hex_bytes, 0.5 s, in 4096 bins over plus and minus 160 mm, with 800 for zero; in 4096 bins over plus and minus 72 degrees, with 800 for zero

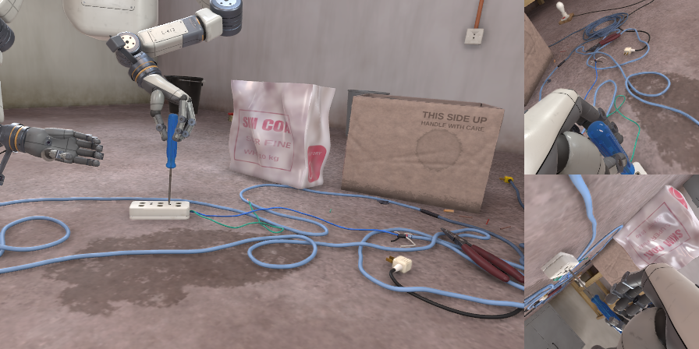R -380 207 788, 83 -3 -56, 54 28 79, 50, tips 15 14 124, 21 79 125, 4 79 125, -12 80 122, -27 82 109. L -187 142 790, 7 95 -31, -99 9 7, 10, tips 15 -34 123, 21 -58 126, 3 -61 124, -13 -52 122, -28 -55 109. Camera 329, 2 26 96, 100 -7 0

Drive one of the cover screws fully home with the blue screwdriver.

8008008008008008007AF80080080080080080080080080080080080080080080081D80B80C61D887DD6FEA800800800800800800800800800800800800800800800
